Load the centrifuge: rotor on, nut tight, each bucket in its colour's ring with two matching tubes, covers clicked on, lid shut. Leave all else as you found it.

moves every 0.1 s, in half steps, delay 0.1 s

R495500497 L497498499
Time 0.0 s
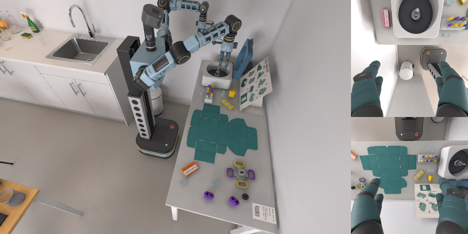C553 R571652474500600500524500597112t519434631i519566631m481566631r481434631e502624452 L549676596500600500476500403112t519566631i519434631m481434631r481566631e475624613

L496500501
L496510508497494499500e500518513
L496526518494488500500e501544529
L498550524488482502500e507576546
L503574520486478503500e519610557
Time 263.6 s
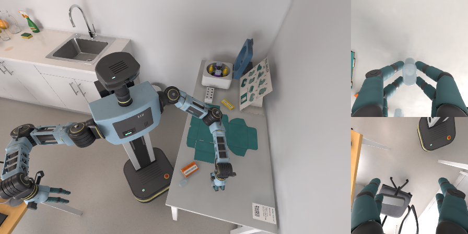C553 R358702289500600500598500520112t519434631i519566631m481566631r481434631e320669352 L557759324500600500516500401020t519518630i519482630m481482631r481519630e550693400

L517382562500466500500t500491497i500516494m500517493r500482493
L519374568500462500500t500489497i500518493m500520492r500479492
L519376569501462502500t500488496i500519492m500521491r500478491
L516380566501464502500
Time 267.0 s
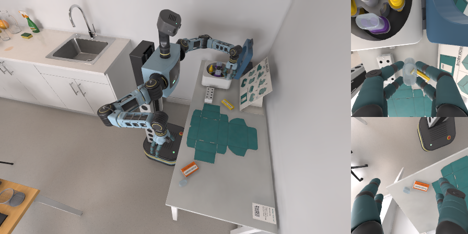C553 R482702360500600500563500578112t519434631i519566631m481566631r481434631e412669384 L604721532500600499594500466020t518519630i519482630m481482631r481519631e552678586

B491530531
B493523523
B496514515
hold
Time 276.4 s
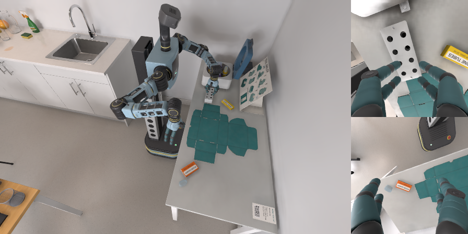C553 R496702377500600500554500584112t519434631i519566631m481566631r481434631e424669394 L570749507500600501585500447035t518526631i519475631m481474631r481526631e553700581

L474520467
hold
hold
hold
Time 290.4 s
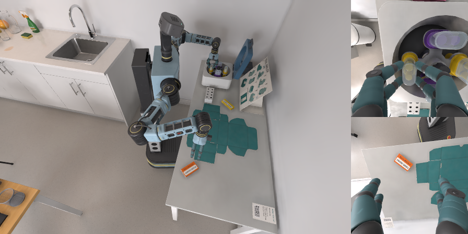C553 R528702356500600500533500595112t519434631i519566631m481566631r481434631e454669355 L580734579499600500597501478020t518518630i519482631m481481631r481518631e506675597

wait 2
L498508501t500484494i501526487m501528486r501473486
L498516501t500475488i500539476m500540474r500460474
L497524499t500471484i500543469m500544468r500457468
L497528499r500457468
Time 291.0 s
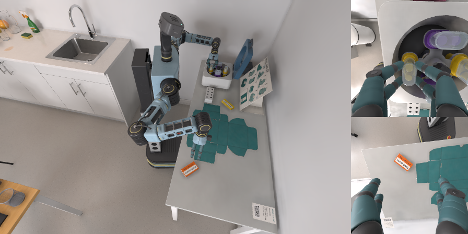C553 R527702355500600500533500595112t519434631i519566631m481566631r481434631e454669355 L580735579499600500597501478019t519517630i519483631m481482631r481517631e506675597

L498530501t499472485
Lt499471483m500543469
Lt499471484r500457469
L498524501
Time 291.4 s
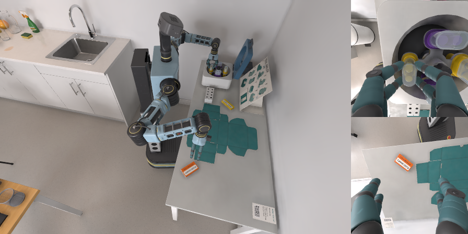C553 R527702355500600500533500595112t519434631i519566631m481566631r481434631e454669355 L580735579500600500598500478018t519517630i519483630m481482630r481517630e506675597

L498514501
L498502501
L498492501
L498484501
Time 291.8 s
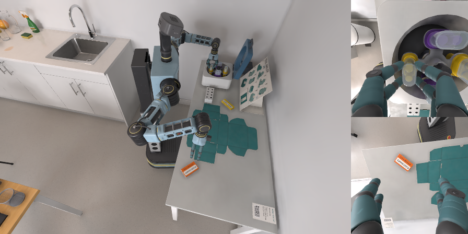C553 R527702355500600500533500595112t519434631i519566631m481566631r481434631e454669355 L580735579500600500597500478018t519517629i519483630m481482630r481517630e506675597

L498484501
hold
hold
hold
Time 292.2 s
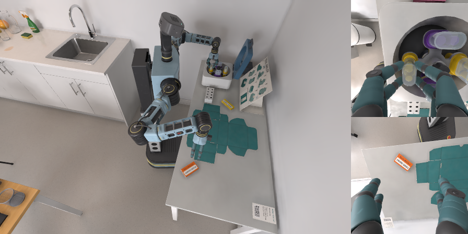C553 R528702356500600500533500595112t519434631i519566631m481566631r481434631e454669355 L580733579499600500597501478017t519517629i519483630m481482630r481517630e506675597

hold
hold
L498504501
L497510499
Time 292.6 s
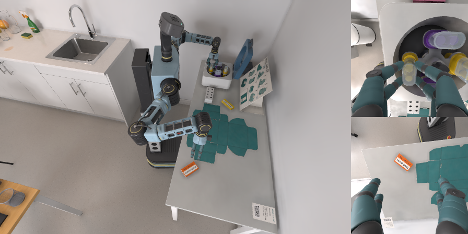C553 R528702356500600500533500595112t519434631i519566631m481566631r481434631e454669355 L580733579499600500597501478017t519517629i519483630m481482630r481517630e506675597

L497512499
hold
L498502501
hold
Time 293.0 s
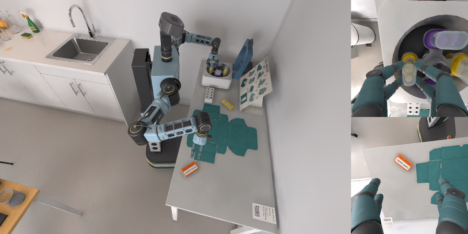C553 R528702356500600500533500595112t519434631i519566631m481566631r481434631e454669355 L580735579499600500597501478017t519517629i519483630m481482630r481517630e506675597

hold
Lt500485493i500525488m500525488r500475488
Lt500501500i500501500m500501500r500499500
Lt500502500i500498500m500498500r500502500
Lt500503500i500496500m500496500r500504500
Lt500505500i500494500m500495500r500506500
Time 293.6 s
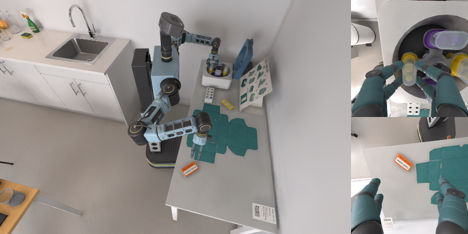C553 R528702356500600500533500595112t519434631i519566631m481566631r481434631e454669355 L580735579499600500597501478022t519519630i519481631m481480631r481519631e506675597

Lt499507501i500493500m500494500r500507500
Lt499505501i500495500m500496500r500505500
Li500498500r500502500
L497488499
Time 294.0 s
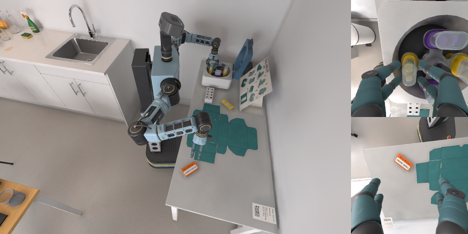C553 R528702356500600500533500595112t519434631i519566631m481566631r481434631e454669355 L580735579499600500597501478035t519525631i519474631m481475631r481526631e506675597

L500466500
L509444497501500496500
L527424493498500488500
L546412486496500482500
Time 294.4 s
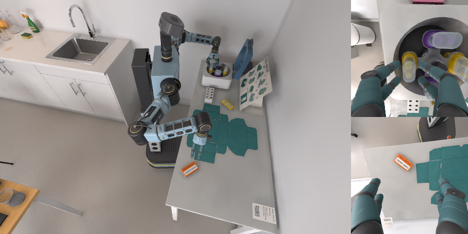C553 R528702356500600500533500595112t519434631i519566631m481566631r481434631e454669355 L580731579500600500597500478036t518526631i519474631m481474631r481526631e506674597

L564404483494500477500
L574398481493500473500
L578394482492500471500
L580394481492502471500
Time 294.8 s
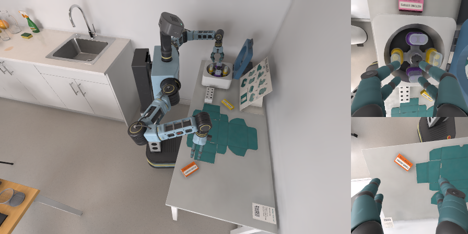C553 R528702356500600500533500595112t519434631i519566631m481566631r481434631e454669355 L590715577511599498597488478036t518526631i519474631m481474631r481526631e510674596

L580394479494502468500
L580394479494500468500
L580394479494500468500
L581394479494500468500
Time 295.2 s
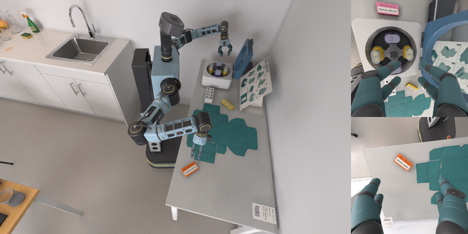C553 R528702356500600500533500595112t519434631i519566631m481566631r481434631e454669355 L604698573528596493593471478036t518526631i519474631m481474631r481526631e519673592

L581394479494500468500
L583396478494500468500
L585398477494500468500
L588406479494500470500
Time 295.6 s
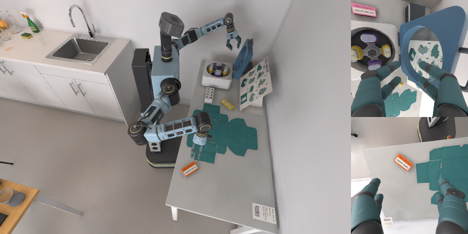C553 R528702356500600500533500595112t519434631i519566631m481566631r481434631e454669355 L618680570544589489587455479036t518526631i519474631m481474631r481526631e529669586

L592416477494500470500
L582432481493500473500
L568448483495498479500
L545466489497498484500
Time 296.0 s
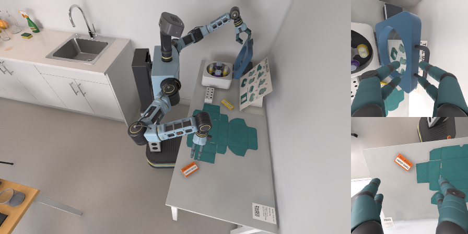C553 R528702355500600500533500595112t519434631i519566631m481566631r481434631e454669355 L634666566557581486579441481036t518526631i519474631m481474631r481526631e538663578

hold
L508492499
hold
hold
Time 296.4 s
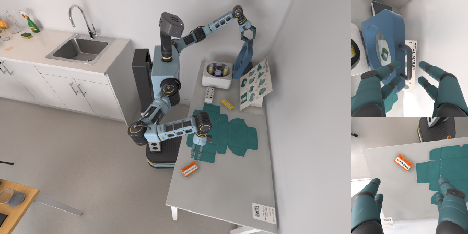C553 R528702355500600500533500595112t519434631i519566631m481566631r481434631e454669355 L640661565562577485575436482036t518526631i519474631m481474631r481526631e541661574

hold
L506510500t500496500i500504500m500504500r500495500
L514520497
L520530497t500496500i500504500m500504500r500495500
L522532497t500496500i500504500m500504500r500495500
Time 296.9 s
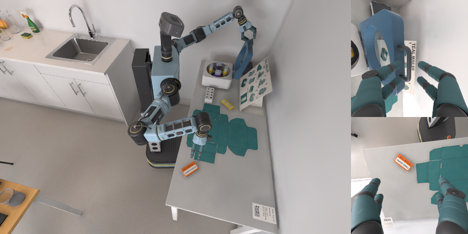C553 R528702355500600500533500595112t519434631i519566631m481566631r481434631e454669355 L641663564562577485575436482031t518523631i519476631m481476631r481523631e542661573

L522532497t500496500i500504500m500504500
L520528495t500493498i500512497m500512497r500488496
Lt500499500i500502500m500502500r500499500
L504508499t500490497i500515495m500515495r500484495
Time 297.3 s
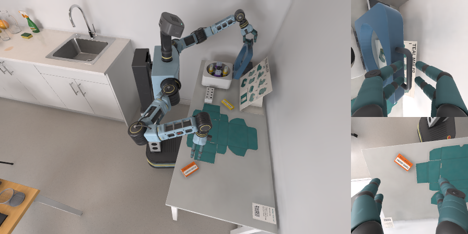C553 R528702355500600500533500595112t519434631i519566631m481566631r481434631e454669355 L645668564562577485575436482020t518518630i519482630m481482630r481517630e544662571

Lt500502502i500496502m500497502r500504502
L498500501
Lt500506502i500492503m500492503r500509503
Li500496501m500496501r500505501
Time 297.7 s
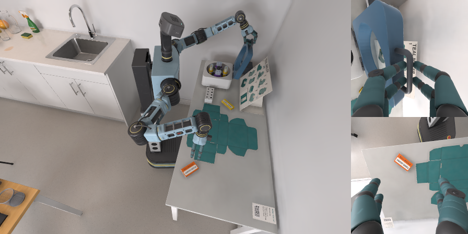C553 R528702355500600500533500595112t519434631i519566631m481566631r481434631e454669355 L646669563562577485575436483015t518516631i519485630m481485630r481514630e544662571

L498500501t500494500i500505500m500505500r500495500
L500502500t500494500r500494500
L500504500t500494500
L502504499t500494500i500505500m500506500r500495500
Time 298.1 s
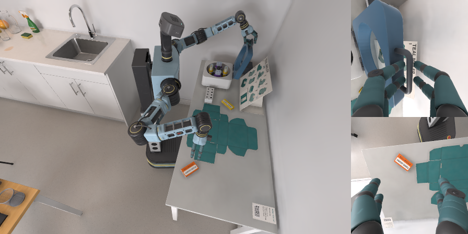C553 R528702355500600500533500595112t519434631i519566631m481566631r481434631e454669355 L646669563562577485575436483013t518514631i519485631m481485631r481515631e544662571

L502504499t500494500i500505500m500505500r500494500
L502504499t500494500i500505500m500505500r500494500
L488500502t500495500i500505500m500505500r500494500
L463496508499500498500i500505500m500505500r500495500
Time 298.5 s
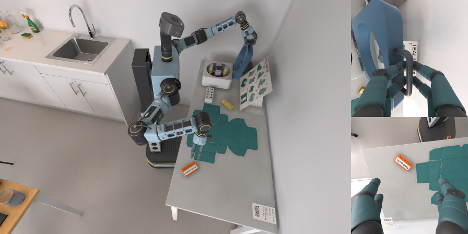C553 R528702355500600500533500595112t519434631i519566631m481566631r481434631e454669355 L647670563562577485575436483001t518507631i519490631m481491631r481509631e544663570

L430490517t500488494i500517492m500516492r500483491
L395490527499500498500t500472480i500537470m500537470r500462469
L372494533499502496500t500462465i500547444m500547443r500452442
L359502537t500462463i500547439m500546439r500453438
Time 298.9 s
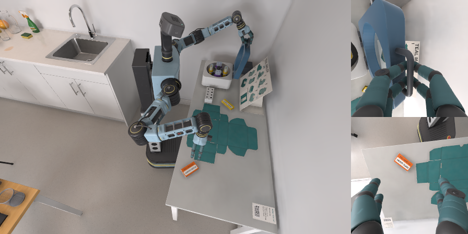C553 R528702355500600500533500595112t519434631i519566631m481566631r481434631e454669355 L639669565563576485574435483000t518505631i519495631m481495630r481505631e538667579

L354512537499502498500m500546440
L356524536t500463465
L357536534500500500500
L361546532
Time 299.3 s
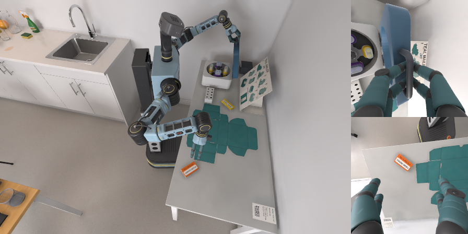C553 R528702356500600500533500595112t519434631i519566631m481566631r481434631e454669355 L616671571565574485572433483000t518503629i519495630m481497630r481504630e516670594

L366558528498502501500e302392525
L371568525498502501500e315380495
L377578525497502499500e334396472
L382588527
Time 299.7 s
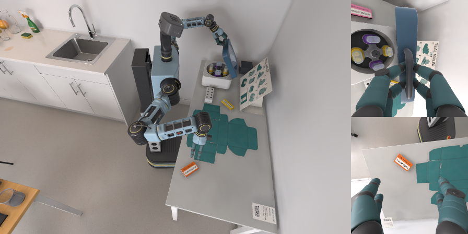C553 R527702356500600500533500595112t519434631i519566631m481566631r481434631e454669355 L594680576566574485571432482000t518503629i519495630m481496630r481505630e485656600

L391598528497500499500
L400606528497500499500
L411614524497500499500
L420620521497500499500
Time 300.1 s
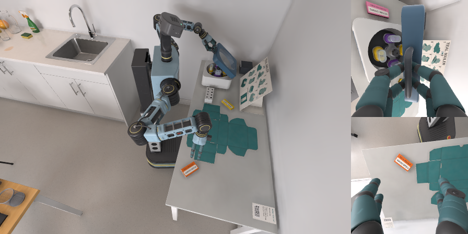C553 R527702355500600500533500595112t519434631i519566631m481566631r481434631e454669355 L576696580567572484570431482000t518503629i519495630m481496630r481505630e463645593

L430624517t501465467i500546443m500545444r500454442
L441624514499500498500t501469473i500543452m500542453r500457452
L453614510t500473479i500538462m500537463r500461462
L467596507t500478484i500533471m500532472r500467471
